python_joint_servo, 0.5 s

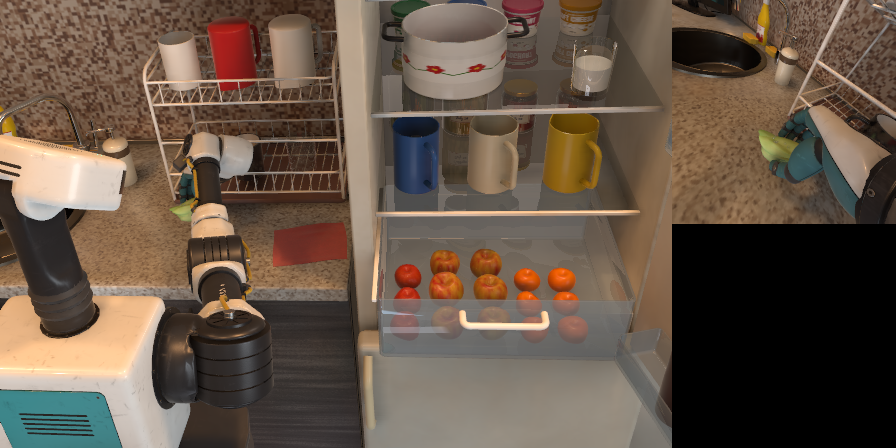R joints 70 -19 39 23 -70 -15, 694 92 66, -11 33 -94, 82 57 10, 38, tips 15 19 125, 21 72 125, 4 72 125, -12 67 122, -28 69 109. Torso joints 302. Camera -552 -412 963, 79 11 -60, 9 -99 -7
arm.servo_j([1.220, -0.327, 0.680, 0.402, -1.228, -0.266])
arm.gripper.move(0.038)
arm.move_thumb(0.015, 0.019, 0.125)
arm.move_index(0.021, 0.072, 0.125)
arm.move_middle(0.004, 0.072, 0.125)
arm.move_ring(-0.012, 0.067, 0.122)
arm.move_little(-0.028, 0.069, 0.109)
torso.move(0.302)

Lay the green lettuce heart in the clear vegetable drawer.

arm.servo_j([1.172, -0.320, 0.865, 0.368, -1.325, -0.227])
arm.gripper.move(0.024)
arm.move_thumb(0.016, 0.033, 0.122)
arm.move_index(0.021, 0.064, 0.124)
arm.move_middle(0.004, 0.067, 0.124)
arm.move_ring(-0.012, 0.066, 0.122)
